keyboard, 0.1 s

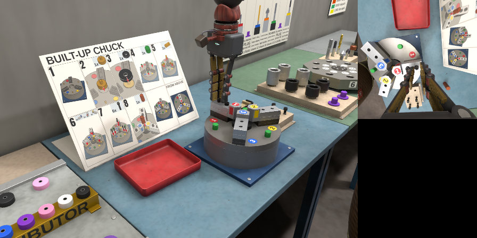R 124 356 822, 0 100 0, -61 0 79, 17. Camera 507, 0 47 88, 100 -1 0

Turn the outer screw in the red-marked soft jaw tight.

> a1 w1 q13 z10
